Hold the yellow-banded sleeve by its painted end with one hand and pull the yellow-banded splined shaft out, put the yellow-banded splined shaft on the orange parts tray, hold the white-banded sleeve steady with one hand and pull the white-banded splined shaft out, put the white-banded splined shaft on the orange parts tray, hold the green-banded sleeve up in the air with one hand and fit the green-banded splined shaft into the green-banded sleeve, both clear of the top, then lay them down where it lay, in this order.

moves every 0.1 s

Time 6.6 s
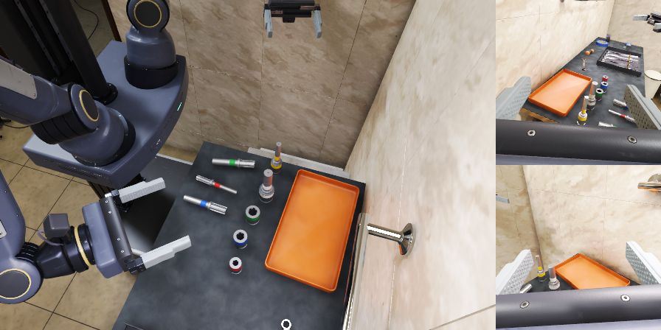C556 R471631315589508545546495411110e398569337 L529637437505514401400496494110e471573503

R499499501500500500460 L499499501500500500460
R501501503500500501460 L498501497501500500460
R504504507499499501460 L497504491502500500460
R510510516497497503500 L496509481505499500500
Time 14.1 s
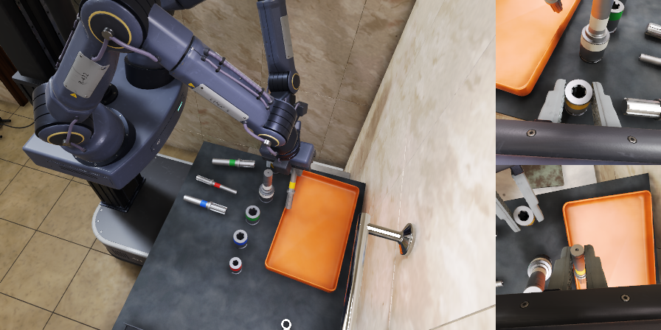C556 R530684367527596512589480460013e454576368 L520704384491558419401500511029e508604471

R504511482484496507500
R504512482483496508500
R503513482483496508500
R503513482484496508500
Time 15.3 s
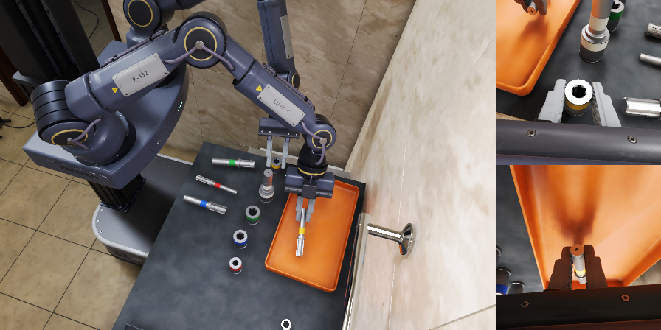C556 R535704345493587451599498483013e477609396 L520704384491558419401500511029e508604471

R499511496496499502500
R499505499
R499502500
R499500500500500500500
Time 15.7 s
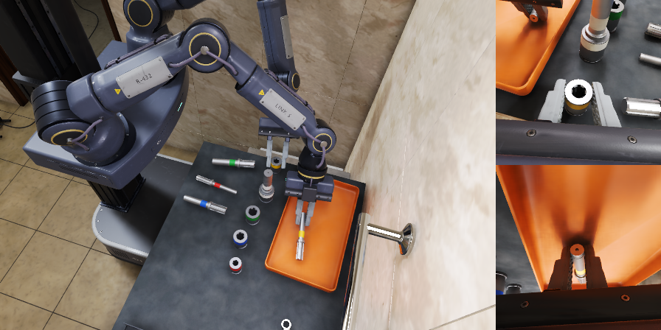C556 R535708344492585448599500484013e479613397 L520704384491558419401500511029e508604471

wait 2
R499499500500500500540 L499499500500500500517
R499499500500500500540
R499499500500500500540
R499499500500500500540
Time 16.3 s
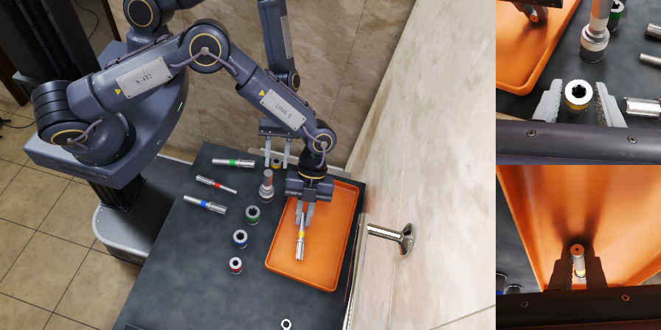C556 R535708344491585448599500484020e479613397 L520704384491558419401500511045e508604471

R499499500500500500540
R499500500500500500532
hold
hold
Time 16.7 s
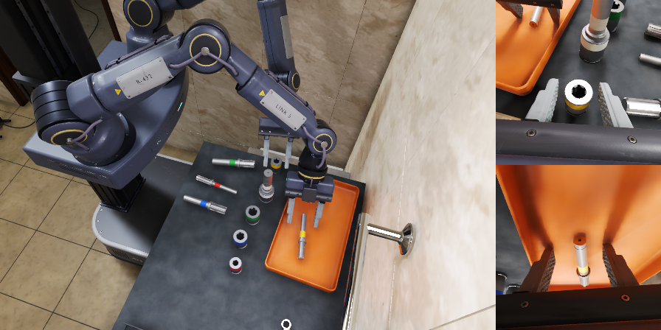C556 R535708344491585448599500484059e479614397 L520704384491558419401500511046e508604471

hold
hold
R499498500 L499499500
R500493502501500499500 L500494504
R501487504503500498500 L500488507
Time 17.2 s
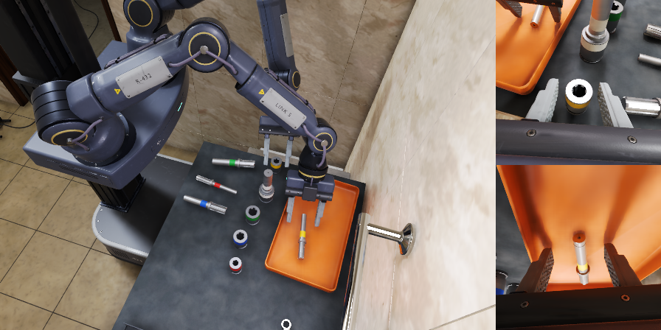C556 R535706345492585449599500484059e479613397 L520702385491557419401500511046e507603471

R500484504508500496500 L499484506501503500500
R500484502513500494500 L499482502501505500500
R498487500516500493500 L499483496501506500500
R496490500517500493500 L498487493500506500500
